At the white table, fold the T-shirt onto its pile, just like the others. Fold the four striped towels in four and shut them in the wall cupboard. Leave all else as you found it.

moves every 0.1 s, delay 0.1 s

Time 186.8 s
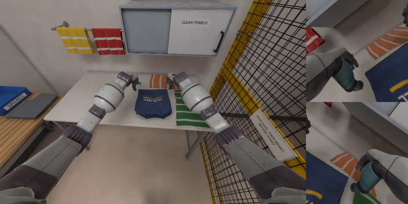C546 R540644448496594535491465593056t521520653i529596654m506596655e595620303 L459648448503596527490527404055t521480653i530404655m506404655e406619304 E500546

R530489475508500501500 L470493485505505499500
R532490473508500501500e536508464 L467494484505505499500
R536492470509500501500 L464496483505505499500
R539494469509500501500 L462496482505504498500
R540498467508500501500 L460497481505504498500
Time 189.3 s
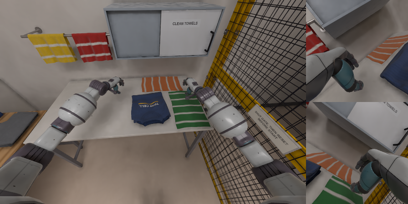C546 R568637425494583555492444583056t521520653i529596654m506596655e621626271 L431644434509591540479541412055t521480653i530404655m506404655e377617284 E500546

B524533466
B522530469
B519527472
B516523476
B512519481
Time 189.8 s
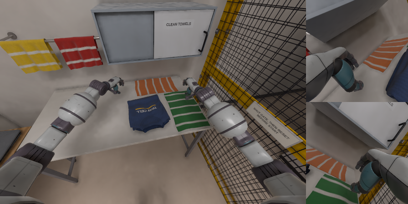C546 R568637425494583555491445583056t521520653i529596654m506596655e622626271 L431644434509591540479541411055t521480653i530404655m506404655e378616283 E500546

B509513487
B505508492
hold
hold
hold
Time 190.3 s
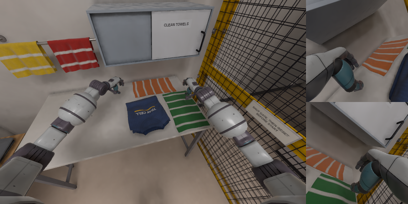C546 R568637426494583555492444583056t521520653i529596654m506596655e621626271 L431644434509591540479541412055t521480653i530404655m506404655e377616284 E500546

hold
hold
hold
hold
hold
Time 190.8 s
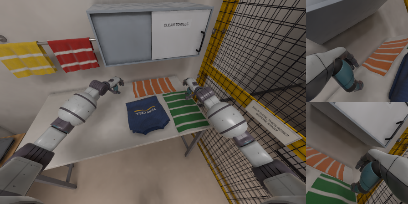C546 R568637425494583555492444583056t521520653i529596654m506596655e621626271 L431644434509591540479541411055t521480653i530404655m506404655e377616283 E500546

R501497499501501502500 L501499498
R502494498502502504500 L502500496500501500500
R503489496503504508500 L504500492500502500500
R504484495504506511500 L505499489500503500500
R504482494505506513500 L506498487500503500500
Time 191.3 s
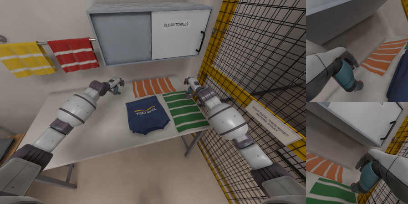C546 R569632424488580559503441581056t521520653i529596654m506596655e618630268 L433644431510591540476542412055t521480653i530404655m506404655e376616282 E500546

R505481495506507513500 L507498487500504500500
R506481496506507513500 L507500488500504500500
R506481498506507514500 L507499489500503499500
R506480499506508514500 L508499489500503499500
R506481499506508513500 L508498488500504500500
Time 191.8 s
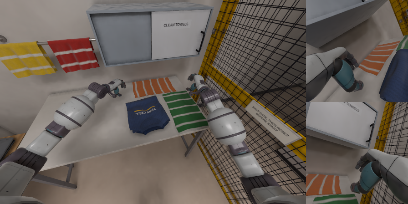C546 R572620423476567570531437571056t521520653i529596654m506596655e606640262 L437643424513591540471542414055t521480653i530404655m506404655e372616278 E500546

R506480499506507513500 L508499488500504500500
R505480499506507513500 L508499489500503500500
R506479500505508513500 L509499490500503500500
R506479501505508514500 L508499490500504500500
R505478501506507514500e464510504 L508498490500504499500
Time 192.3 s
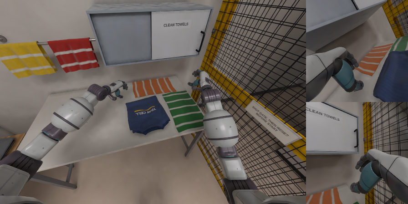C546 R575609422471554579553441561056t521520653i529596654m506596655e589648262 L441642419515591540465542416055t521480653i530404655m506404655e369615275 E500546

R505479501506507513500e465508505 L508499490499504499500
R506479501506508513500e469506507 L509499490499504500500
R506478502506508513500e474503508 L509498490500503500500
R506478503506507513500e477501510 L509498491499503500500
R506477504506507514500e478500512 L509497491499504500500
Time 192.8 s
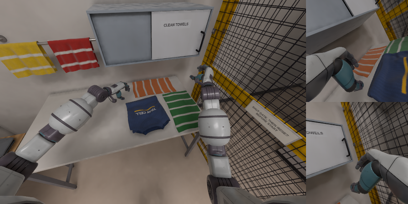C546 R579595424470536588576453545056t521520653i529596654m506596655e575650265 L447641413518591537460542419055t521480653i530404655m506404655e367614274 E500546

R506479506505507514500e478499514 L510498491499504501500
R506477508505508513500e479497517 L511499492499504501500
R506475509506508513500e479495519 L511498493499504500500
R506477510506507514500e480493520 L511499492499503500500
R506478511505507514500e486492521 L511499492499503500500
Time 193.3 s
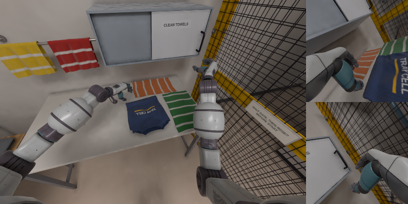C546 R582584428474521594590469532056t521520653i529596654m506596655e565648274 L452641408519592535454540421055t521480653i530404655m506404655e366612274 E500546

R506475513505507513500e492489523 L512497493499504500500
R507476514505508513500e496488524 L512498493498504500500
R507475514506508513500e499487524 L512498493498504501500
R507477514505507513500e503486524 L512499493499503501500
R506477514505506512500e506485524 L511497495500503500500
